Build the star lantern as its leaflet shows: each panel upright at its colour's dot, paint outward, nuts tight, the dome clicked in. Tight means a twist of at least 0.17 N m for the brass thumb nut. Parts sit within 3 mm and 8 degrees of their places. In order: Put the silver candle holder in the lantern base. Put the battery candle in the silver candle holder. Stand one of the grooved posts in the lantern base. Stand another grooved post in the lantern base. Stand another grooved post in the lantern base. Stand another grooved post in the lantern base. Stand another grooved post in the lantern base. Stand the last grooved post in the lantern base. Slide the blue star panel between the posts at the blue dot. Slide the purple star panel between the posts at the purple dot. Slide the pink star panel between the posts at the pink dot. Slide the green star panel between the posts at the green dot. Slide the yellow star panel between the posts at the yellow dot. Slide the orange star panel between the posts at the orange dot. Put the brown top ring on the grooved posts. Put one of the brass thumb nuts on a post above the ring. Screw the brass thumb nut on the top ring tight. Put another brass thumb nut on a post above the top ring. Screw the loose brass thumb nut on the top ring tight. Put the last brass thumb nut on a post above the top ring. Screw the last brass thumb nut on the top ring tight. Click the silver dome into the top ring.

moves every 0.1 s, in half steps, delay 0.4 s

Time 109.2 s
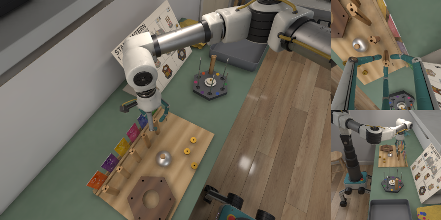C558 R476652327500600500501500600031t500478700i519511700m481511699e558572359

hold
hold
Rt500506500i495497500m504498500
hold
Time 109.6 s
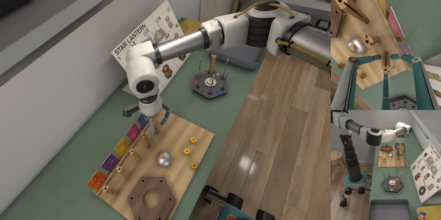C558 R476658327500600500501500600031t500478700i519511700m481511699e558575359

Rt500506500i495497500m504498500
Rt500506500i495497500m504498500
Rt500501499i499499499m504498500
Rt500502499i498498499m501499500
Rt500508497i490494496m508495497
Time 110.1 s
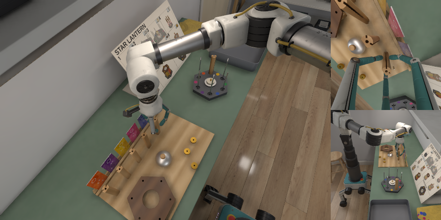C558 R476658327500600500501500600022t500484700i515509700m484509699e558575359

Rt500515496i482490494m515491494
Rt500513496
Ri484490494m515491494
R500490498i485489494
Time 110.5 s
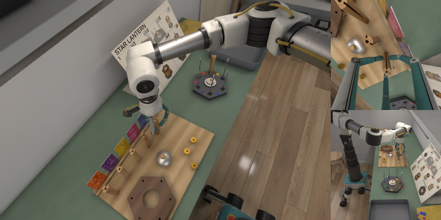C558 R476658327500600500501500600019t500485700i515509700m486508700e558575359

R500478498
R500454498500502500500
R504426500500508500500
R509402509500526500500e515454513
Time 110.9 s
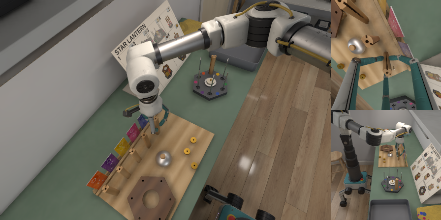C558 R476658327500600500501500600017t500487699i513509700m486508700e558575359

R518386524500556500500
R529380537500588500500
R537378550500612500500
R544386561500624498500
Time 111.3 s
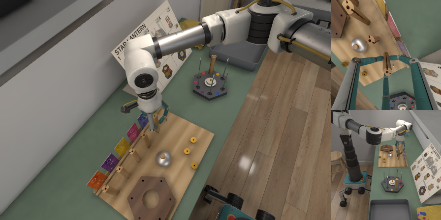C558 R476651327500600500504500600017t500487699i513508700m487508699e558573359

R551400571500630498500t500513496i482488493m517490493
R560426582500632498500t500515495i480487492m519489492
R569452597500634498500t500516494i478486490m521488490
R578474608500634498500
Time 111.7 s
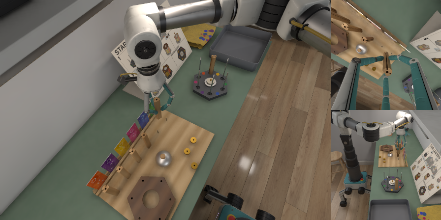C558 R480632334499600500550501587017t500487699i513508700m487508699e564565363

R581486614500634498500m521488491
R583494616502632498500e592492509
R583496616502632498500e588490504
R583498616502632498500
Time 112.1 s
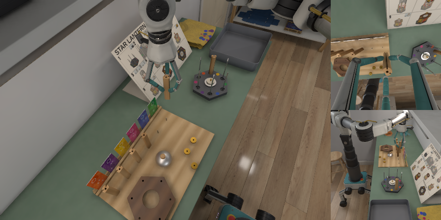C558 R490620348500600499595500530016t500487699i513508700m487508699e575560366

R583496616502634500500
R585498617502632500500
R583496616502630500500
R578496608500620498500
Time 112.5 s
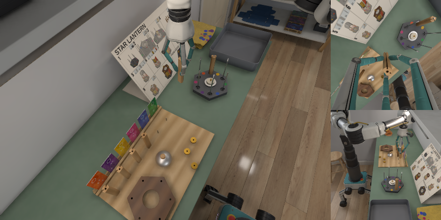C558 R503619368500600500590500457016t500487699i513508700m487508699e590559368

R567498593500606498500
R551498571502584498500
R537498550502560500500t500511497i484490494m514492495
R523498528502536500500
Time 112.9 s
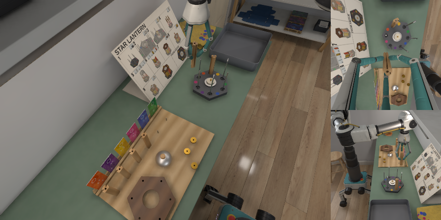C558 R517619388500600500537500407016t500487699i513508700m487508699e602558367

R513498513502518500500
Rm515492494
hold
hold
